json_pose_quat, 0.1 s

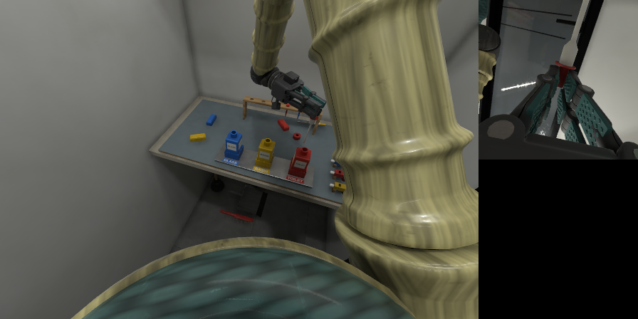R 539 -346 323, -89 -45 -12, 45 -89 1, 10. Camera 125 -17 643, 63 -15 -76, -22 -97 0
{"arm": {"position": [0.539, -0.346, 0.323], "rotation": [0.158, 0.728, 0.167, -0.646], "gripper": 0.010}}

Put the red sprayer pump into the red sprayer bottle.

{"arm": {"position": [0.534, -0.353, 0.310], "rotation": [0.158, 0.716, 0.171, -0.658], "gripper": 0.000}}
